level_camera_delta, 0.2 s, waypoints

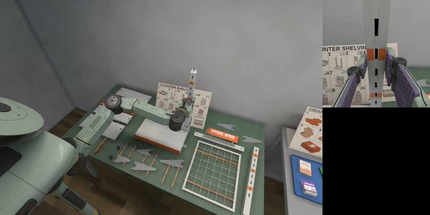R 159 706 766, 40 21 89, 91 0 -41, 30. Base. Camera 1796, -2 70 71, 100 2 0

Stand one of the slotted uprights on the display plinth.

R500504500500500500487 B500500500
